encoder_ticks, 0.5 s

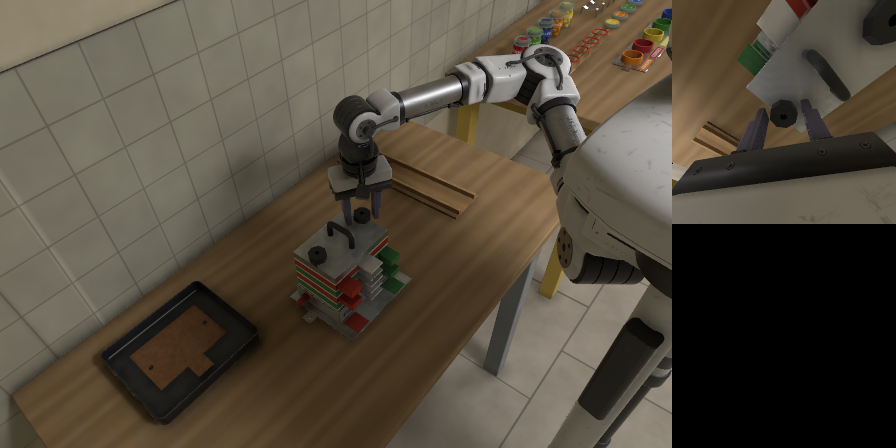R joints 41 103 -83 118 -75 90 99, 633 144 160, 0 0 -100, 35 93 0, 46. Torso joints 666. Base. Camera 53 582 856, 60 -39 -70, -60 -80 -7
2512,3223,1108,3394,1198,3074,3177,46,666,0,0,2048

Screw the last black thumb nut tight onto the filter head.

2500,3158,1147,3393,1159,3140,2444,46,665,0,0,2048
